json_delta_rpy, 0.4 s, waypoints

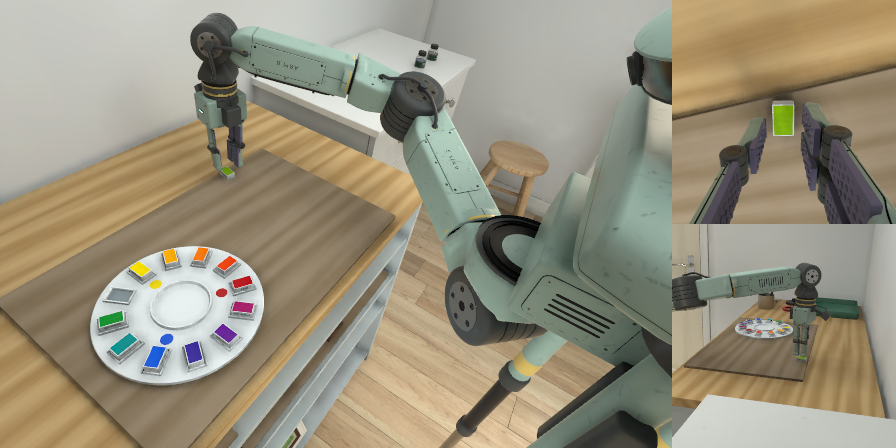R 820 -60 54, 0 0 -100, -24 -97 0, 30. Base. Camera 274 431 543, 34 -66 -67, -82 -55 12

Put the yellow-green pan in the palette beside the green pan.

{"arm": {"position": {"x": 0.1, "y": 0.0, "z": -20.3}, "rotation": {"roll": 0.0, "pitch": 0.1, "yaw": 0.9}}, "base": {"forward": -0.3, "left": -0.3, "turn_left": 0.0}}
